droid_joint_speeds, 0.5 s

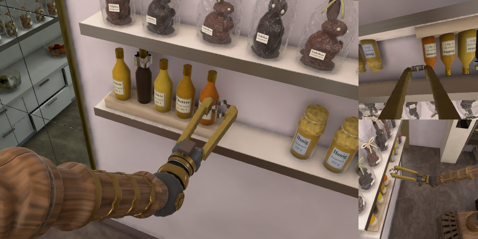R joints 22 9 128 -10 -51 7, 848 -297 165, 96 -26 6, 26 97 1, 51. Camera 151 -324 701, 75 15 -64, 23 -97 4

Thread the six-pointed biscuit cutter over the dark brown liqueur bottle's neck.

[-0.33, -0.07, -0.01, 0.35, -0.16, -0.25, 0.68]
